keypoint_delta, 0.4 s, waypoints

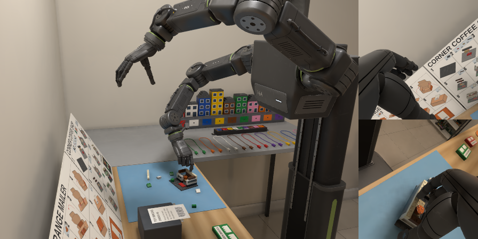R 37 555 1181, 4 99 14, 53 10 -84, 37, tips 12 4 105, 13 72 105, 5 36 62, -8 34 55, -18 33 50. L -125 161 919, 0 100 0, 96 0 27, 81, tips 13 10 103, 18 -89 104, 3 -90 105, -11 -90 102, -24 -88 86. Base. Camera 1412, 0 29 96, 100 -1 0

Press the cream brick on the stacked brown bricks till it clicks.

R499500500496498508500502500t500500500i499504501m500500500r500500501l501500500 L496502500500500500500500500 B500500500
